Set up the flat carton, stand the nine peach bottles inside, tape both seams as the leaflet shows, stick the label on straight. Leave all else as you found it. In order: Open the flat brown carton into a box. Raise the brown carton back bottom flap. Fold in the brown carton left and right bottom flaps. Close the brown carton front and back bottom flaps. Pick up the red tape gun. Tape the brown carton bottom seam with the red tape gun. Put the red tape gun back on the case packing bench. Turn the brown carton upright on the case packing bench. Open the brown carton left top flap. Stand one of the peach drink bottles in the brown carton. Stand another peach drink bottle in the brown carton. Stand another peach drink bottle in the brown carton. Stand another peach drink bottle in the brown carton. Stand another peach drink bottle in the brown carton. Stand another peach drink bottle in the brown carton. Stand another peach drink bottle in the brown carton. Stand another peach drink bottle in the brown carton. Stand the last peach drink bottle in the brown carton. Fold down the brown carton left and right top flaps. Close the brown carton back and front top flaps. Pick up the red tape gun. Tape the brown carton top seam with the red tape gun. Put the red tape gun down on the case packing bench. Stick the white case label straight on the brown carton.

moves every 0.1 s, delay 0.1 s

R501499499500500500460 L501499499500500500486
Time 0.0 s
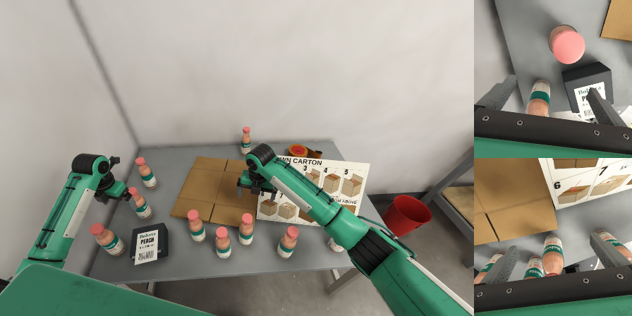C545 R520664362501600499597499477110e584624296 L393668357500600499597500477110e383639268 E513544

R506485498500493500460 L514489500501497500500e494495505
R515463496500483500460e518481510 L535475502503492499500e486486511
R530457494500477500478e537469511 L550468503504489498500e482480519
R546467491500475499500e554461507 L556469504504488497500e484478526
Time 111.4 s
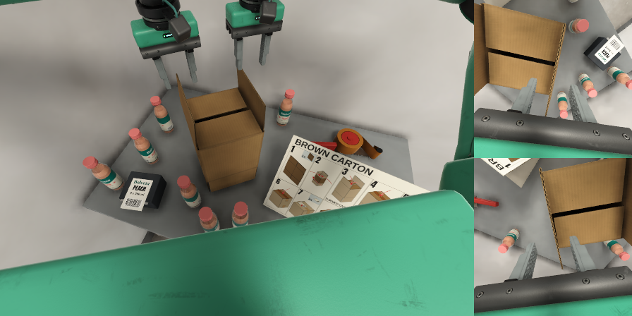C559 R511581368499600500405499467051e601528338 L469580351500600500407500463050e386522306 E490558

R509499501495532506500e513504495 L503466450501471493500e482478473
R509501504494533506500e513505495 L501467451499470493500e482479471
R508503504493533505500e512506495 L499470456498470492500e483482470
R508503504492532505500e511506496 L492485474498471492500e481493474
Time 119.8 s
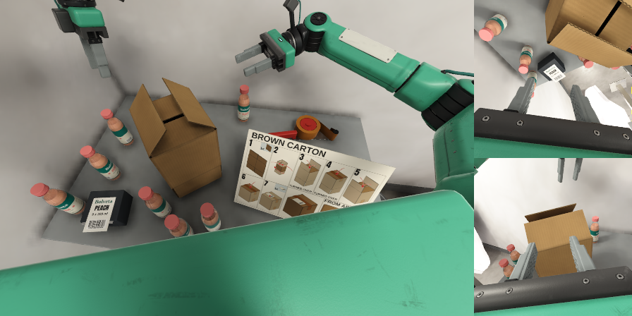C559 R504586375409521464463500593051e616579331 L418580362488595472571488430056e374516293 E490558

B494483452
B496489468
B498495485
B500496488
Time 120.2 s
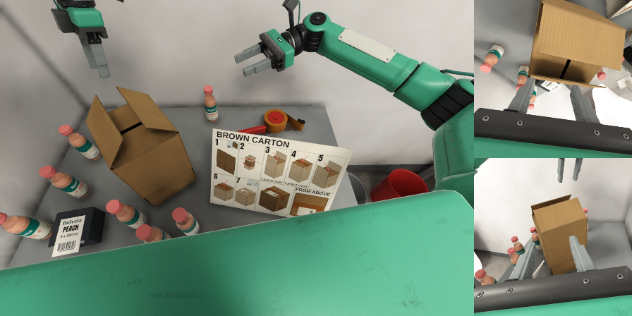C559 R503586375409521464463500593051e617579329 L417580362488595472571489430056e375517296 E490558

B500491477
B500485461
B500480448
B500476439
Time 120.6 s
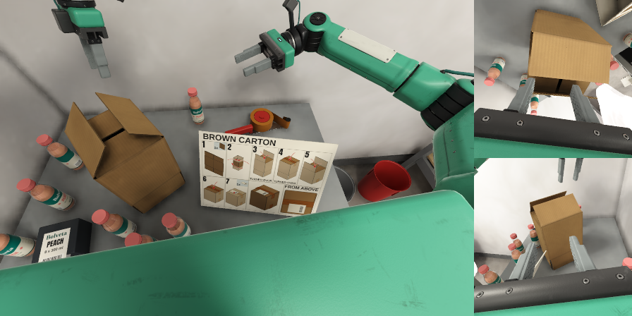C559 R504586375409521464463500593051e619579331 L418581362489595472571488430056e377517294 E490558

B500475436
B500477440
B499480447
B499485460
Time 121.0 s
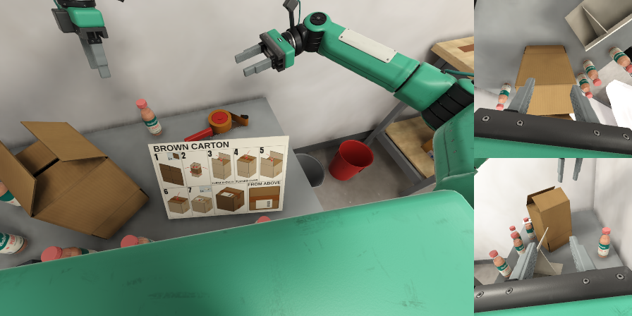C559 R504586375409521464463500593051e616579330 L417580362488595472571488430056e374516293 E490558

B500492477
B501496489
B502495484
B504490469
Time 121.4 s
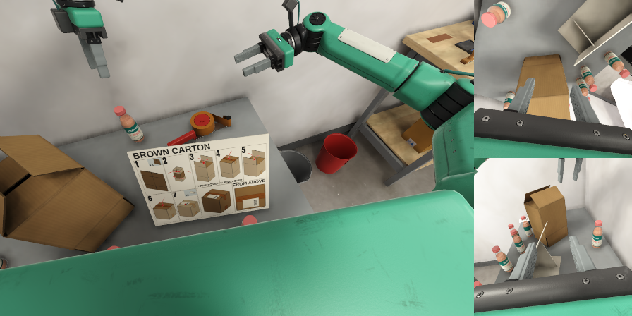C559 R503586375409521464463500593051e619579329 L417580362488595472571488430056e376517297 E490558

B506484454
B507479443
B508477437
B508478437
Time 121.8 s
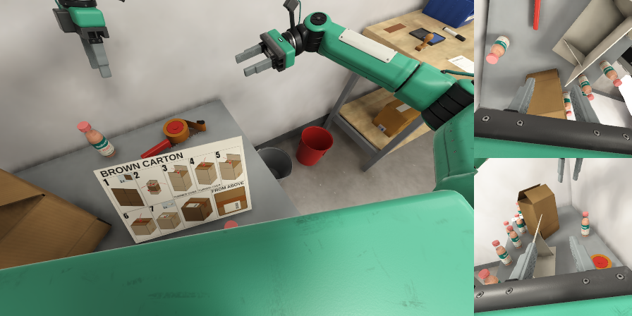C559 R504586375409521464463500593051e616579330 L418581362489595472571488430056e375516293 E490558

B507480442
B505483452
B504488465
B502494482
